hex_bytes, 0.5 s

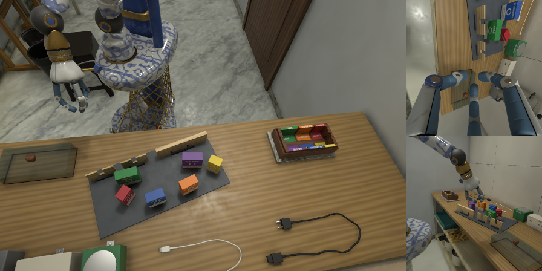R -373 592 433, 11 85 -51, -24 -47 -85, 21, tips 0 -22 145, 15 8 145, -15 8 145. Base. Camera 1610, 5 87 50, 100 -6 0

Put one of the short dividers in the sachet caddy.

915A1AA72A096CF4EACB380081C7FD800800800800800800800800800
